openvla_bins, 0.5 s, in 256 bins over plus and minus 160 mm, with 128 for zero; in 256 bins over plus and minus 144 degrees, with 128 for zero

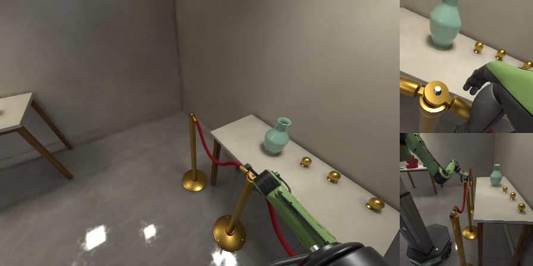R 284 240 705, -11 61 78, 88 -31 37, 68, tips 15 5 124, 24 88 125, 7 88 125, -10 40 66. Base. Camera 1547, 0 -74 -67

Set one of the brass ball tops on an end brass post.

127 82 96 125 126 113 181 128 128 128 128 128 128 128 128 128 128 128 128 128 128 128
